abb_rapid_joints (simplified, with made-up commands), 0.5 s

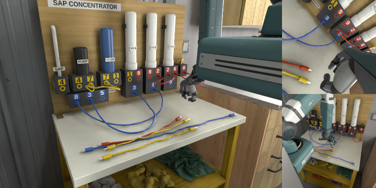R joints 18 55 131 -45 -14, 454 -124 100, -1 -15 -99, 99 -12 1, 7, tips 18 31 106, 18 63 107, 7 43 74. Torso joints 877. Camera -136 478 404, 82 -48 -32, -51 -86 1
MoveAbsJ [18.3,55.2,131.4,-45.2,-14.2], v10, fine, tool0;
g_MoveTo 7.2;
Set_thumb [17.8,31.0,106.1];
Set_index [17.8,63.4,107.3];
Set_middle [6.6,43.2,74.1];
Set_torso [876.8];

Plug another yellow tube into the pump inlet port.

MoveAbsJ [15.8,65.4,128.7,-55.0,-28.3], v150, fine, tool0;
g_MoveTo 7.4;
Set_thumb [17.8,30.6,106.6];
Set_index [18.2,63.2,107.4];
Set_middle [6.5,43.3,74.3];
